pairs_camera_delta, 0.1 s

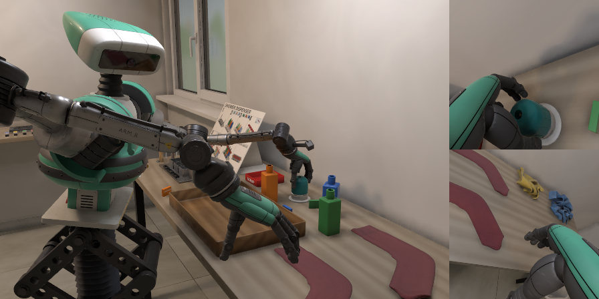R 59 184 734, 2 97 25, 100 -4 6, 96, tips 15 -12 123, 21 106 124, 4 106 125, -13 107 122, -28 104 102. L 277 119 1498, 2 97 25, -69 19 -70, 69, tips 14 -5 124, 24 -88 125, 6 -89 125, -10 -40 62, -22 -40 56. Base. Camera 556, -2 -97 -25

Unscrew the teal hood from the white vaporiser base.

R: position x=+0 y=+0 z=+0 | L: position x=-2 y=+1 z=-1 rotation rx=+0.8 ry=+30.0 rz=+7.6 grip=-1 thumb thumb_x=+0 thumb_y=+0 thumb_z=+0 index index_x=+0 index_y=+0 index_z=+0 middle middle_x=+0 middle_y=+0 middle_z=+0 ring ring_x=+0 ring_y=+0 ring_z=+2 little little_x=+0 little_y=+0 little_z=+1 | base forward=+0 left=+0 turn_left=+0.0
